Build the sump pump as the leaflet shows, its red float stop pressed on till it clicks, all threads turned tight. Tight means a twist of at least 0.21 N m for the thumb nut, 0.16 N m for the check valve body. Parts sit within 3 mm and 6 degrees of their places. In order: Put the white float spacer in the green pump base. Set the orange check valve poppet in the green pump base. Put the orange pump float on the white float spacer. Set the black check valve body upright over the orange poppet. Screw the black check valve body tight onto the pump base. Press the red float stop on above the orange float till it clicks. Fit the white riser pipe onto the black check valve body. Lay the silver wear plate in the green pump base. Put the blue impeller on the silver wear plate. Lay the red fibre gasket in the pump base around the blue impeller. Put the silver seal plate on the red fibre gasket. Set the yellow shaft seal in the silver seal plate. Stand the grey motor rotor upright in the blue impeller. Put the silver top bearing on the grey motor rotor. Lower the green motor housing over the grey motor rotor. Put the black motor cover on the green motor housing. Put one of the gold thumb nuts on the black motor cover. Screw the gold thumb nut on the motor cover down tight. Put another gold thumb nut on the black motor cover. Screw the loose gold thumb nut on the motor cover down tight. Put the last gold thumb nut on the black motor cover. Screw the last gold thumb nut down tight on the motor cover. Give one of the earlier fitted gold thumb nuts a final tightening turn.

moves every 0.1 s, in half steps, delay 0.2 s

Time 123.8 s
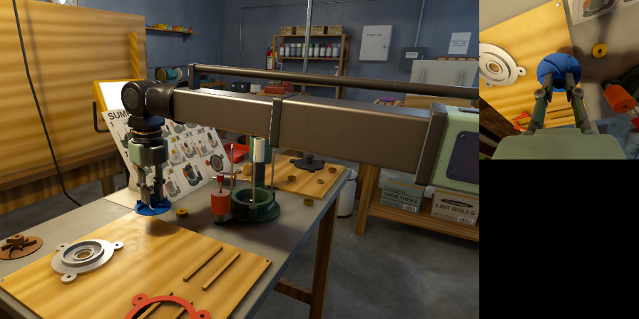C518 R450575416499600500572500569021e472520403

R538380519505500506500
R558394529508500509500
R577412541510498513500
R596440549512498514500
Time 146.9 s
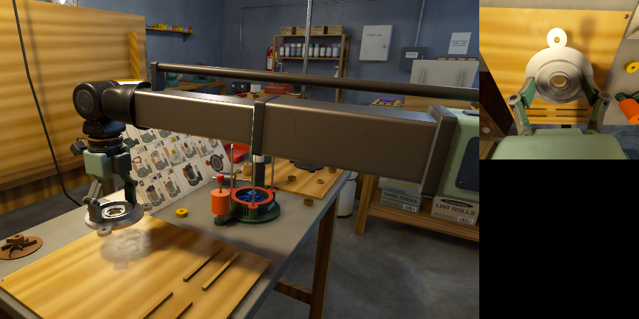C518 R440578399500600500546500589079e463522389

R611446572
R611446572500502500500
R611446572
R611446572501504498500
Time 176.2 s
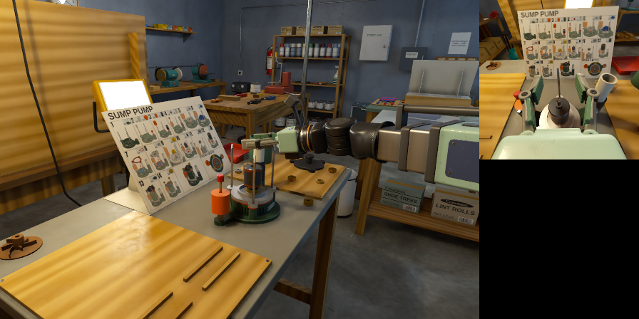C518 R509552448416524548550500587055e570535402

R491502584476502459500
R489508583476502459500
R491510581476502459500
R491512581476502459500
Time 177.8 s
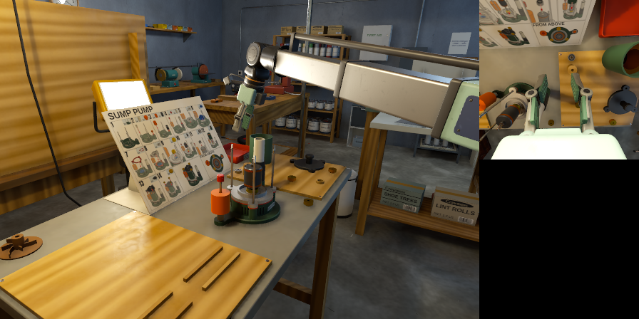C518 R502558501478597513552500586042e528507473

R493624542487500477500
R496614525
R499594512496500495500
R500560503
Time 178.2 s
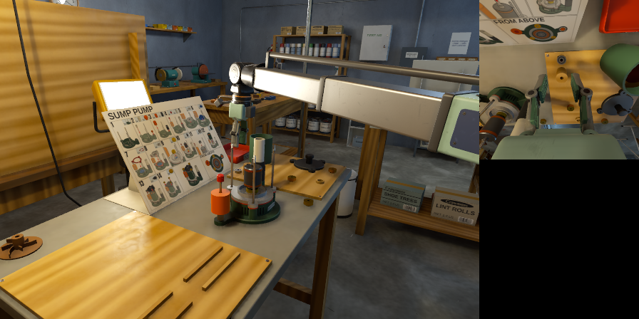C518 R500576511497600502552500586042e516520489

hold
hold
hold
hold
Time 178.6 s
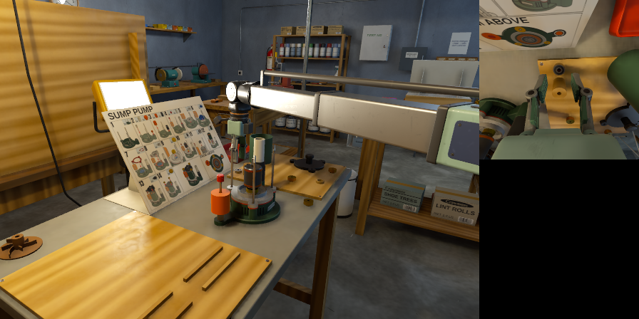C518 R500589513499600500552500586042e514532492

R500524500500500497500
R500546500
R499560502
R499554502
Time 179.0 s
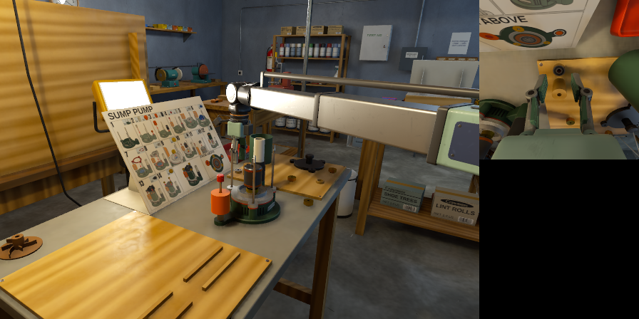C518 R500590513500600500552500586042e514532492

R500534500
hold
hold
R500500500
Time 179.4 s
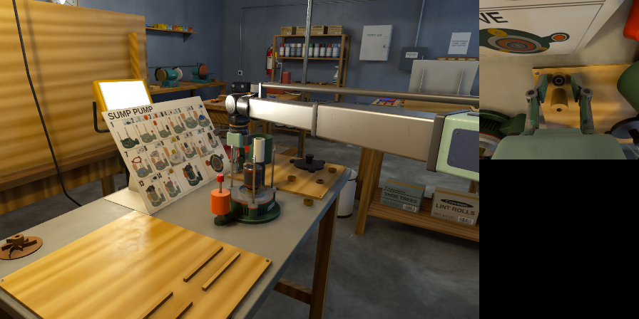C518 R500599513500600500552500586042e514541492

R500500500500500500460
R500500500500500500460
R500500500500500500460
hold
hold
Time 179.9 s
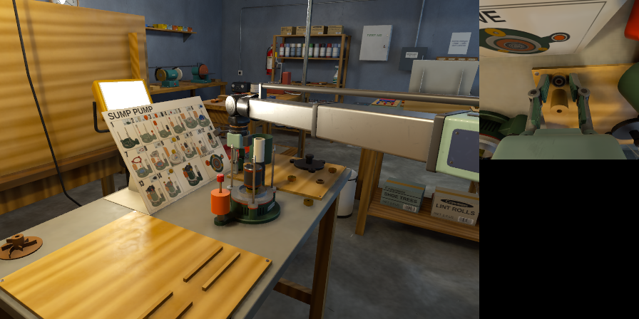C518 R500599513500600500552500586026e514541492

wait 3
R500464500
R500426500
R500390497
R501376496
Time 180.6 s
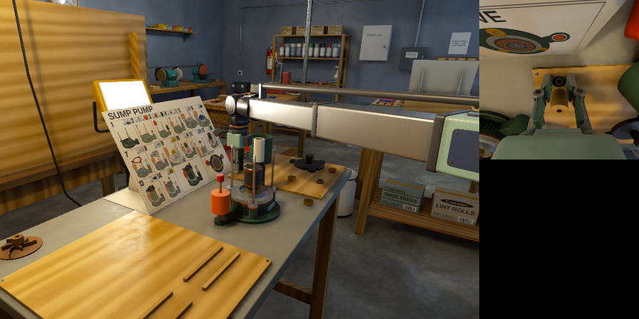C518 R500598513500600500552500586025e514540492

R501370488
R503370477
R504376458
R508386440
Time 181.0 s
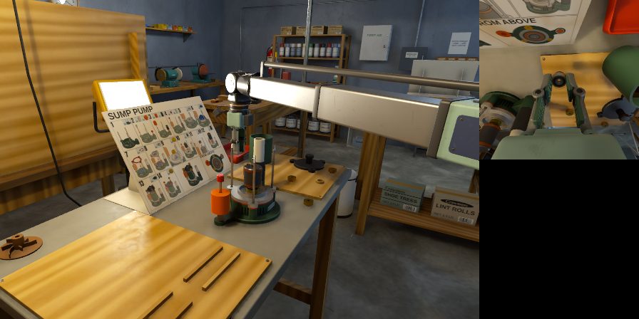C518 R500575512500600500552500586025e514517490

R512404416
R515426398
R516454381
R517474372
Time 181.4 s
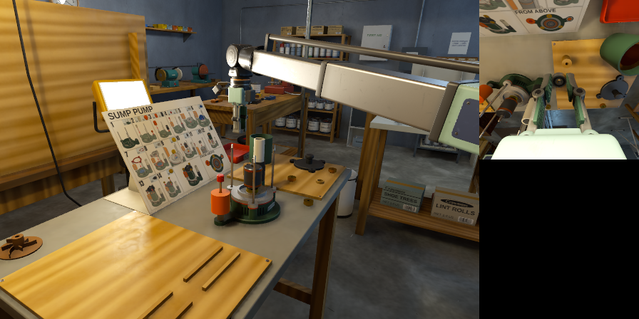C518 R501558503500600500552500586025e515504482

R518488368
R519492366499498502500
R517494367
R518498368
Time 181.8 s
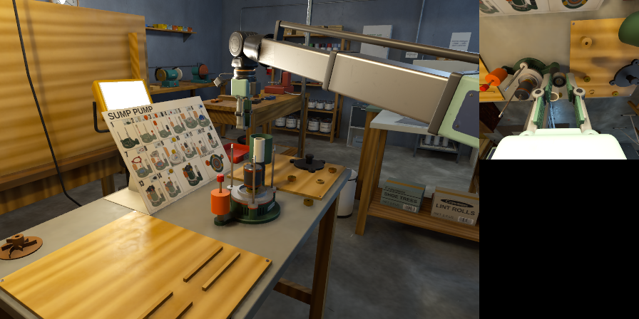C518 R504552482500600501552499586025e519499462

R517508369
R518522375
R513538404
R509550436
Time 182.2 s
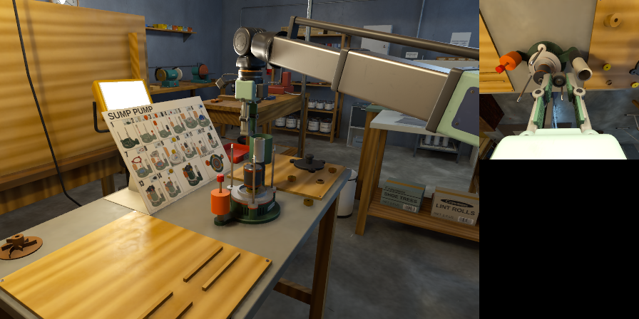C518 R507551459500600500551500586025e523499440

R505540471
R501522488
hold
hold
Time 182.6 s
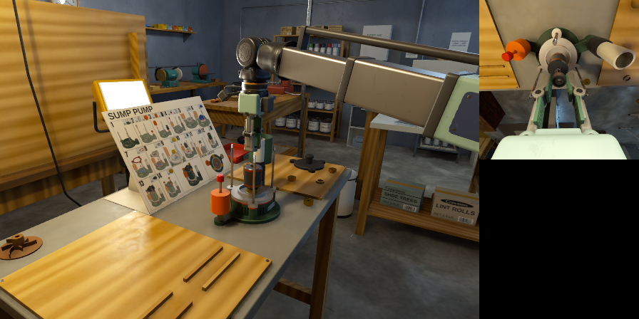C518 R509559446500600500551500586025e526506428

hold
R501502498
R501508498501500498500
R502512497500500497500
R502514497
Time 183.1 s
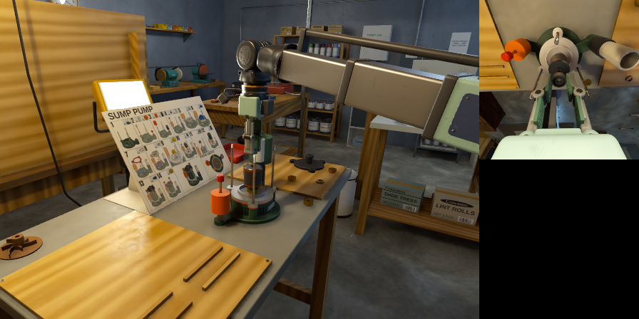C518 R509559446500600500551500586025e526506427

R504514498500500497500
R503514500
R500514500
R500514500
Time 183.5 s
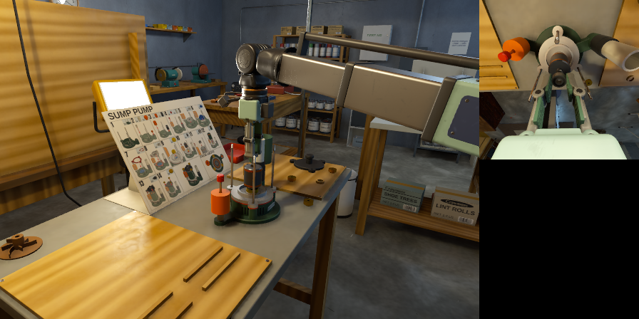C518 R510562445501600500551500586025e526508427

R500514500
R500514500
R500514500
R500514500
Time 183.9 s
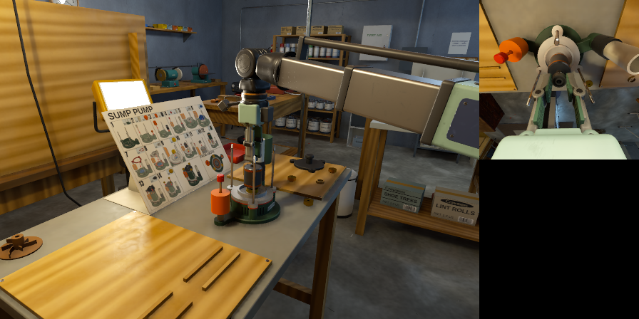C518 R510564445501600500551499586025e526511427

R500512500
R500508500
hold
hold
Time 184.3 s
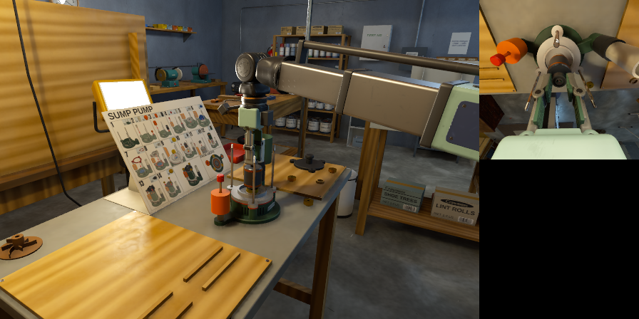C518 R510567445501600500551499586025e526513427

R500502500500500500510
hold
hold
hold
hold
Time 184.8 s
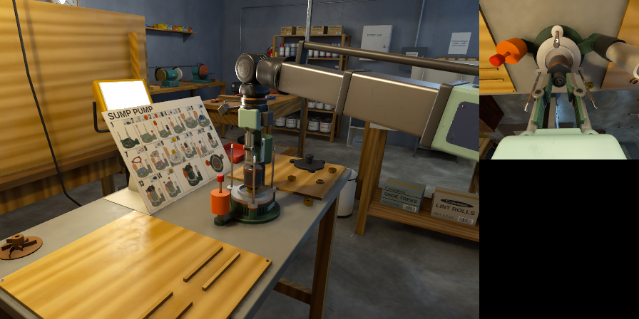C518 R510567445501600500551499586035e526513427

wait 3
R500464507
R503430520
R507418553
R513432588500500500540
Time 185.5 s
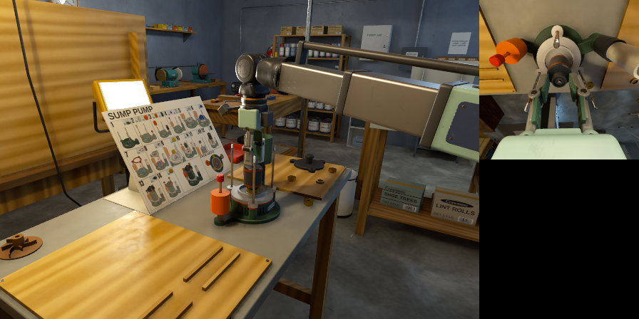C518 R510566445501600500551499586035e526512427

R514460619500500500540
R516478633500500500540
R516490636500500500540
R517496639500500500526
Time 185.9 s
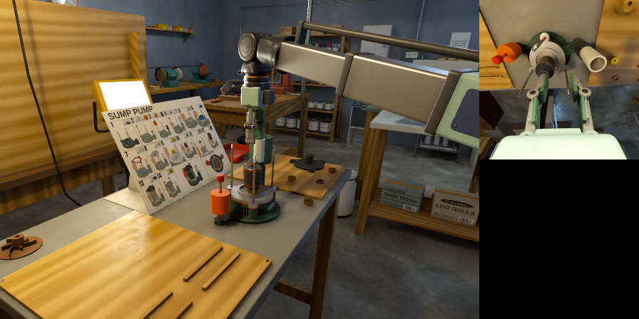C518 R511554458501600500551499586046e526501439

R517498639
R517498639
R518496637
R518496637502502501500
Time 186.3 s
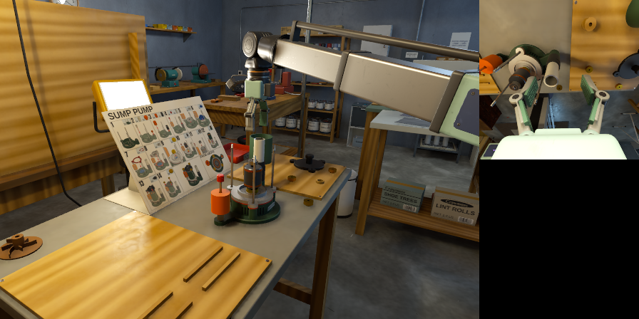C518 R515552484501600500551500586084e528500467

R517496639
R517498639
R517500639
R518506637
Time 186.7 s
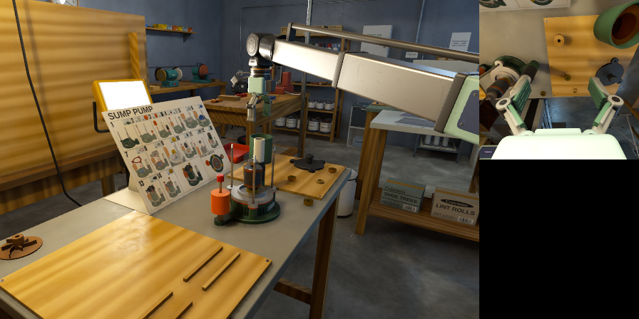C518 R517552505501600500551500586096e529499484

R516522633
R515544625
R512572605
R511594581
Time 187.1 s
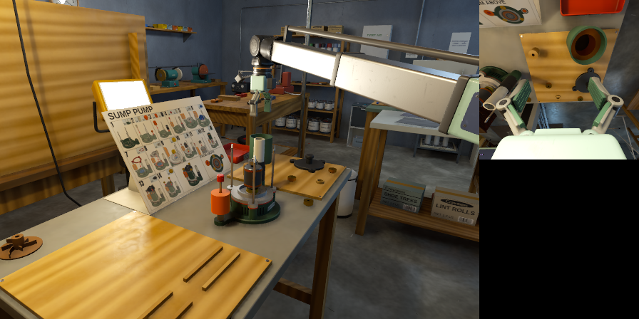C518 R520554531501600500552500586096e531501512

R507596550
R503582525
R503554510
hold
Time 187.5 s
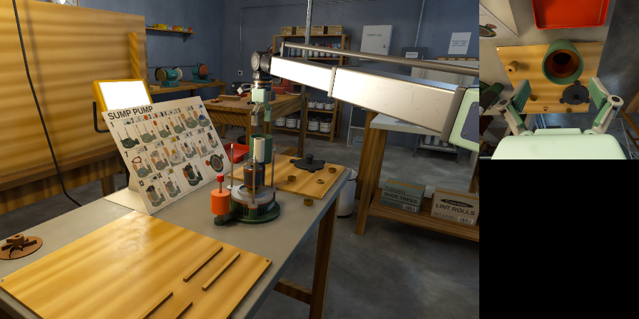C518 R522569545501600500552500586096e532515522

hold
hold
hold
R500522500
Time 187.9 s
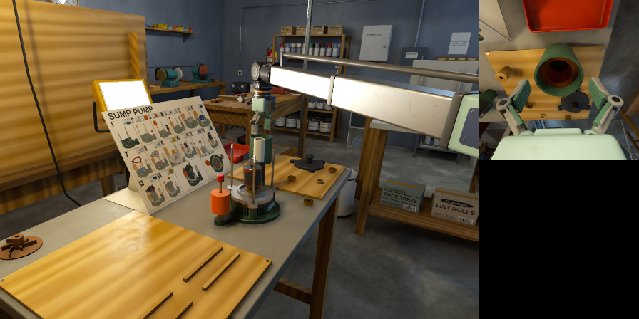C518 R522573545501600500552499586096e532518523

R500544500499500502500
R500558500
R500552500
R500534500
hold
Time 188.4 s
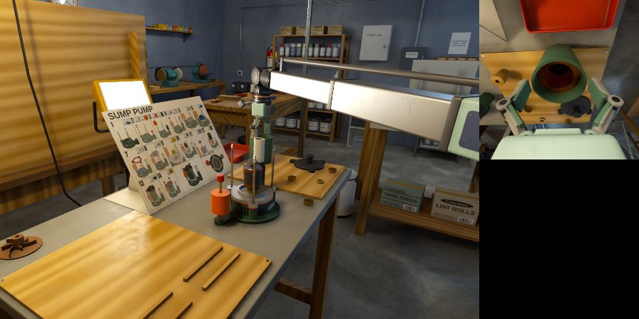C518 R522579545500600500552500586096e533523523

hold
hold
R501500498500500500479
hold
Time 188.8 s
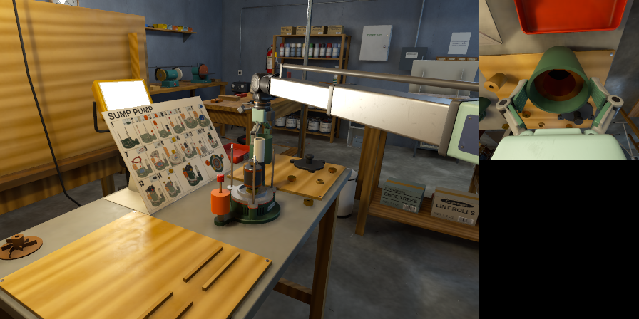C518 R522583545500600500552500586096e533527523

hold
hold
hold
hold
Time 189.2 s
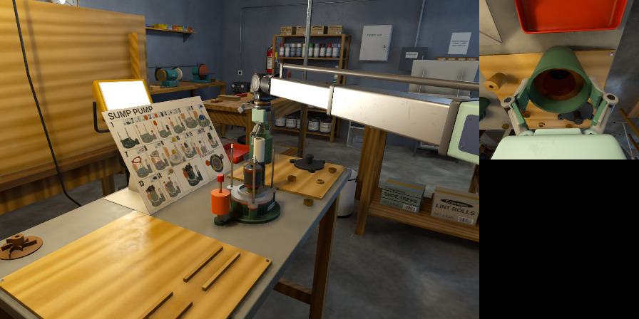C518 R522584545500600500551500586088e533527523

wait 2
R498462499
R500424497
R497382490
R499352479
R495352464
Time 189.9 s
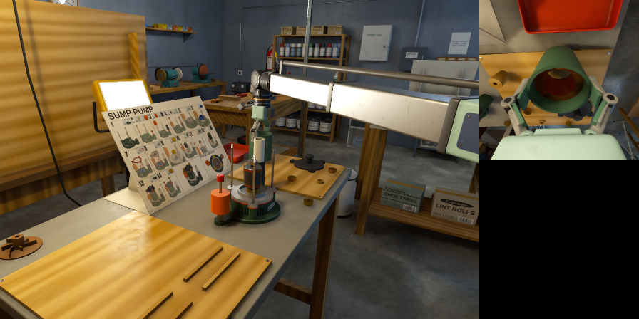C518 R522578545500600499552501586088e533524522

R495362448
R493380424
R489398406
R485420388
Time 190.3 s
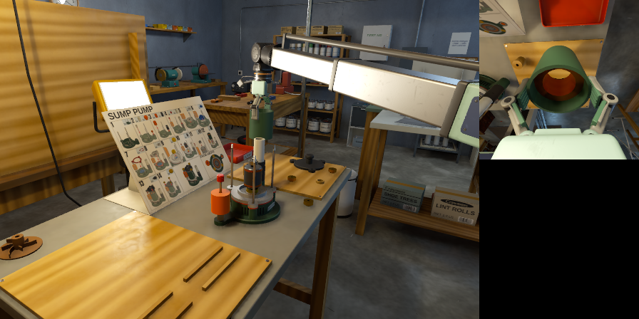C518 R521553537500600500552500586088e532499515

R485440375
R485454368
R485462365500498500500
R484464367
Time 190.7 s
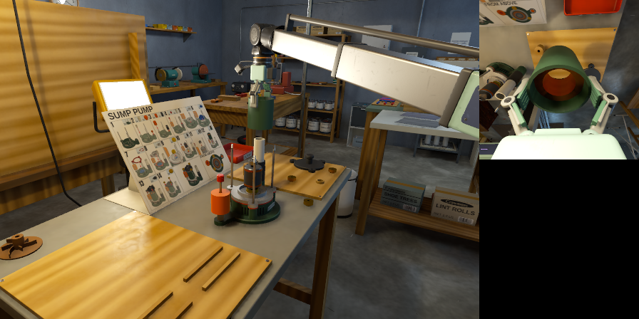C518 R519543520500600500552500586088e531491501

R484466367
R485466365
R485468365
R485466365
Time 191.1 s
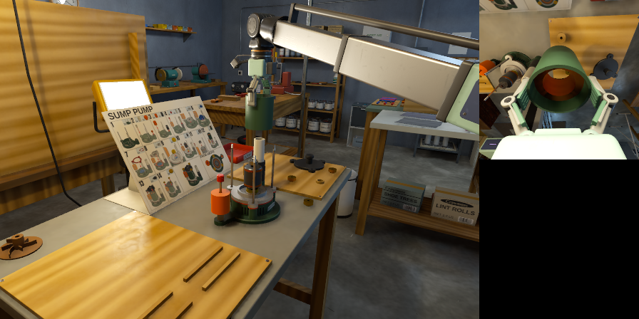C518 R516538497500600500551500586088e529487479

R485466365
R485472365
R484478367
R485500368500498500500
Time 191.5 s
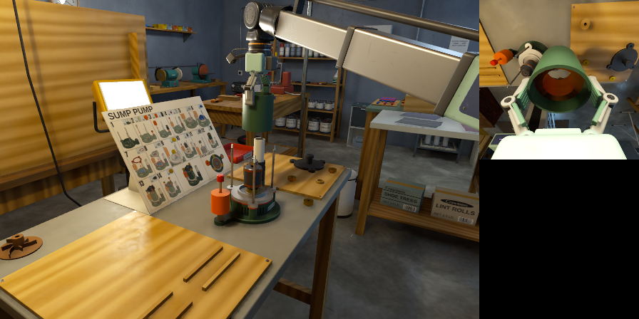C518 R513534474500600500551500586088e528484457

R487526376
R488564400
R492592428
R496612459
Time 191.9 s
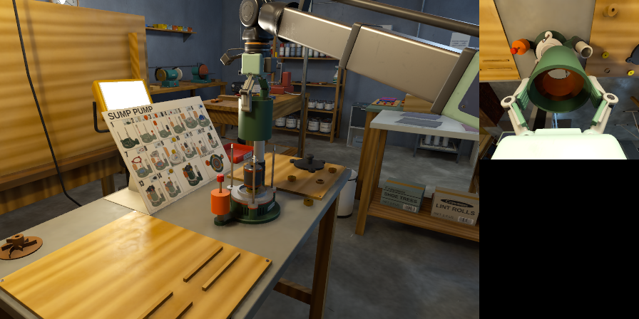C518 R511536452500600500550500586088e526485436

R499616482
R499598494
R501574498
R501540498
